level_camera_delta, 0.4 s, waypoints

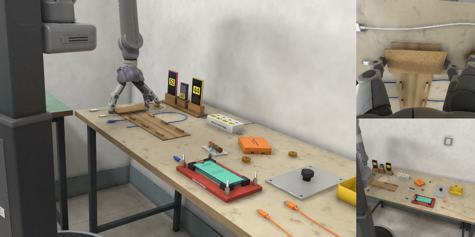R -187 430 1534, 1 100 1, 82 -1 58, 150, tips 0 -87 176, 30 125 157, 0 86 179, -30 124 157. Base. Camera 458, 2 30 96, 100 -5 0

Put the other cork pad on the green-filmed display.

R500500500500500500484t500503501i500499501m500495502r500499501
